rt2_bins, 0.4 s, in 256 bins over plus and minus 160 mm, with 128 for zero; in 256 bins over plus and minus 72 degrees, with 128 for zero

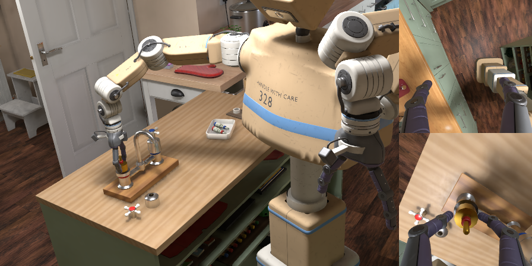R 362 -579 121, 0 0 -100, -66 -75 0, 47, tips 0 -32 146, 0 32 146. L 366 455 483, 2 0 -100, 0 -100 0, 126, tips 0 75 146, 0 -74 147. Base. Camera 968 905 1015, -49 -75 -45, -81 58 -10

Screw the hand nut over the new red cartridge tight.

0 128 128 128 128 127 165 159 128 128 128 128 128 128 128 128 128 128 128 128 0 128 128 128 128 128 128 128 128 128
